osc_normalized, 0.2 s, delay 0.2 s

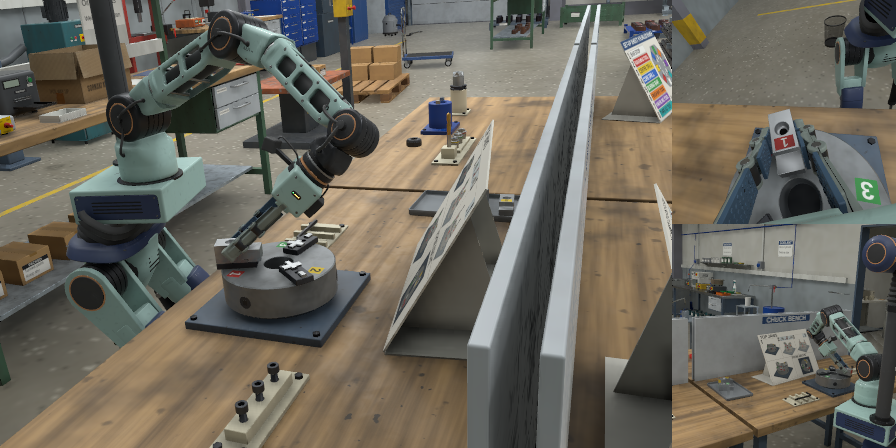R 349 -377 119, -76 -9 -65, -13 99 1, 32. Base. Camera 702 -1385 540, -16 92 -35, 99 14 -7

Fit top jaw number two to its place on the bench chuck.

[0.000, 0.000, 0.000, 0.000, 0.000, 0.000, 0.28, 0.000, 0.000, 0.000]
